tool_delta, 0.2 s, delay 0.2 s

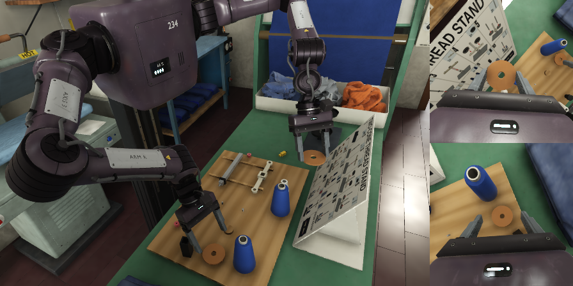R -72 657 483, 29 91 -30, -72 0 -69, 86. L 238 502 628, 7 91 -42, -99 0 -15, 64. Base. Camera 756, -5 57 82, 100 9 0

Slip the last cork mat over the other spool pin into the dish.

R480500543500501500500 L500500500500500500490 B500500500
